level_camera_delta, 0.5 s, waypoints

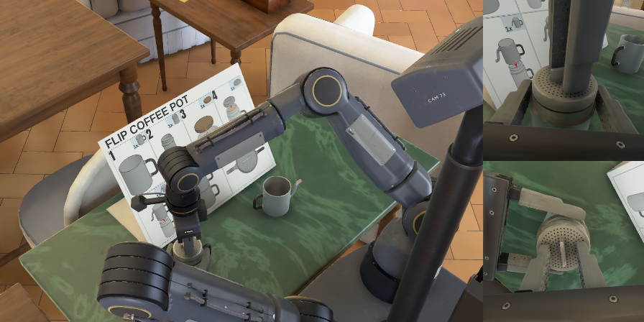R -111 998 742, 0 100 -1, -24 1 97, 29. L -111 1035 742, 14 20 97, 99 0 -15, 69. Camera 1121, 0 71 70, 100 -1 0

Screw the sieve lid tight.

R501501500500500500471 L500501500500500500490
